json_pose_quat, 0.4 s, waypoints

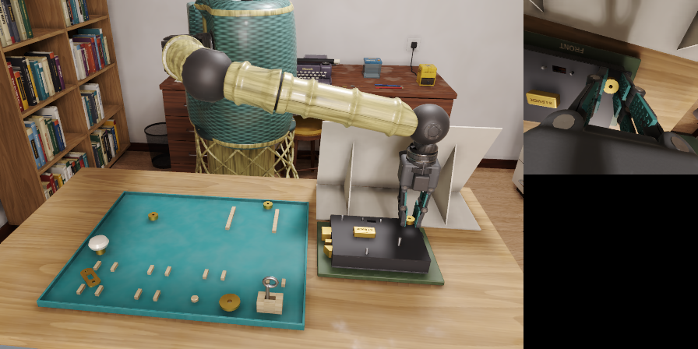R 763 237 78, 0 0 -100, 41 91 0, 21. Base. Camera 1492 -305 641, -85 21 -48, 24 97 0
{"arm": {"position": [0.763, 0.237, 0.078], "rotation": [0.002, 0.208, 0.978, 0.000], "gripper": 0.021}, "base": [0.000, 0.000, 0.000]}

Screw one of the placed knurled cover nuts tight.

{"arm": {"position": [0.764, 0.237, 0.079], "rotation": [0.001, 0.575, 0.818, -0.001], "gripper": 0.012}, "base": [0.001, 0.000, 0.000]}
